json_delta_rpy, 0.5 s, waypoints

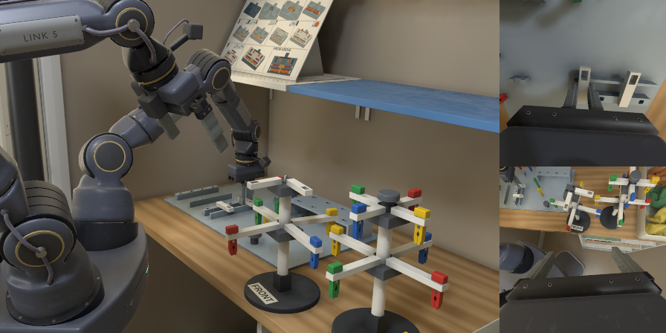R 308 -133 405, 38 41 -83, 73 -68 0, 110. L 381 598 37, 0 0 -100, -80 -60 -1, 18. Base. Camera 405 -973 597, -1 96 -28, 100 1 2

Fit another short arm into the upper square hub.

{"right": {"position": {"x": 0.1, "y": 0.3, "z": 0.0}}, "left": {"position": {"x": 0.0, "y": -5.1, "z": 28.9}, "rotation": {"roll": -0.1, "pitch": 0.1, "yaw": 0.0}, "grip": 0.08}, "base": {"forward": 0.1, "left": -0.1, "turn_left": 0.0}}
